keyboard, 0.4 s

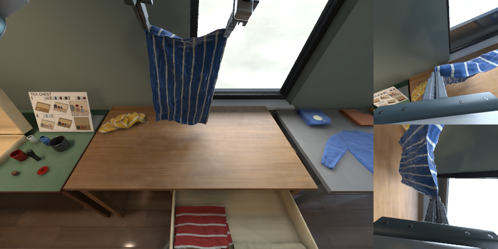R 166 144 672, -6 75 66, 11 -65 75, 2. L -164 120 675, 0 79 62, 97 14 -19, 3. Base. Head 0 45. Camera 1578, 0 71 70, 100 0 0

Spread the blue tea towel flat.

R> d2 r13 w2 k1 q2 l5 x2 L> a4 f4 e6 j5 z2
